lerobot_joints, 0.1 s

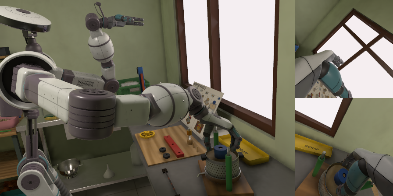R joints 81 73 -84 102 46 -63 72, 688 -522 150, 1 0 -100, 86 -51 1, 74, tips 21 11 154, 33 105 155, 9 105 155. L joints 74 16 -16 134 17 -110 112, 610 95 721, 71 -68 -17, -69 -72 3, 119, tips 21 14 152, 30 -130 154, 6 -130 154. Torso joints 556. Base. Camera 109 -1245 631, 35 90 -26, 92 -38 -11
{"right_j1.pos": 80.8, "right_j2.pos": 73.2, "right_j3.pos": -84.0, "right_j4.pos": 101.9, "right_j5.pos": 45.8, "right_j6.pos": -63.2, "right_j7.pos": 72.2, "right_grip.pos": 62, "right_thumb_x.pos": 20.9, "right_thumb_y.pos": 10.6, "right_thumb_z.pos": 153.5, "right_index_x.pos": 33.5, "right_index_y.pos": 105.0, "right_index_z.pos": 154.8, "right_middle_x.pos": 9.2, "right_middle_y.pos": 104.8, "right_middle_z.pos": 154.6, "left_j1.pos": 74.1, "left_j2.pos": 16.5, "left_j3.pos": -16.4, "left_j4.pos": 134.0, "left_j5.pos": 17.3, "left_j6.pos": -109.6, "left_j7.pos": 111.6, "left_grip.pos": 100, "left_thumb_x.pos": 21.4, "left_thumb_y.pos": 13.5, "left_thumb_z.pos": 151.9, "left_index_x.pos": 29.9, "left_index_y.pos": -129.6, "left_index_z.pos": 153.6, "left_middle_x.pos": 5.8, "left_middle_y.pos": -130.1, "left_middle_z.pos": 154.5, "t1.pos": 556.3, "forward.pos": 0.0, "left.pos": 0.0, "turn_left.pos": 0.0}

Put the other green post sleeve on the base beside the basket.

{"right_j1.pos": 80.9, "right_j2.pos": 73.2, "right_j3.pos": -83.9, "right_j4.pos": 101.9, "right_j5.pos": 45.8, "right_j6.pos": -63.3, "right_j7.pos": 72.2, "right_grip.pos": 57, "right_thumb_x.pos": 20.9, "right_thumb_y.pos": 14.6, "right_thumb_z.pos": 153.5, "right_index_x.pos": 33.5, "right_index_y.pos": 101.5, "right_index_z.pos": 154.8, "right_middle_x.pos": 9.2, "right_middle_y.pos": 100.3, "right_middle_z.pos": 154.6, "left_j1.pos": 74.1, "left_j2.pos": 16.5, "left_j3.pos": -16.5, "left_j4.pos": 134.0, "left_j5.pos": 17.3, "left_j6.pos": -109.6, "left_j7.pos": 111.6, "left_grip.pos": 100, "left_thumb_x.pos": 21.3, "left_thumb_y.pos": 13.5, "left_thumb_z.pos": 151.9, "left_index_x.pos": 29.9, "left_index_y.pos": -129.5, "left_index_z.pos": 153.6, "left_middle_x.pos": 5.8, "left_middle_y.pos": -130.0, "left_middle_z.pos": 154.5, "t1.pos": 556.3, "forward.pos": 0.0, "left.pos": -0.1, "turn_left.pos": 0.0}
